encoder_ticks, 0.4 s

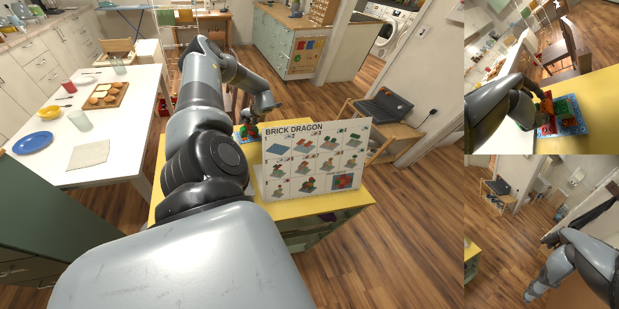R joints 86 42 -40 80 -122 99 -135, 615 -39 1320, 0 0 -100, 100 0 0, 96, tips 17 -13 122, 29 106 123, 6 107 125, -18 107 121. L joints 53 97 -94 70 -105 56 -75, 389 703 937, 2 0 -100, 25 -97 0, 13, tips 15 -27 123, 25 -67 124, 6 -45 63, -14 -43 57. Torso joints 759. Base. Head 71 49. Camera 73 68 1511, 22 62 -75, 95 -33 0
3026,2526,1595,2963,656,3171,508,96,17,-13,122,29,106,123,6,107,125,-18,107,121,2654,3150,973,2840,853,2684,1195,13,15,-27,123,25,-67,124,6,-45,63,-14,-43,57,759,0,0,2048,2855,2605

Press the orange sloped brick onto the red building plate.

3026,2527,1595,2963,656,3172,508,96,17,-13,122,29,106,124,6,107,125,-18,107,121,2667,3179,984,2875,839,2704,1198,17,15,-25,123,25,-71,125,6,-45,63,-13,-43,57,759,0,0,2048,2855,2605
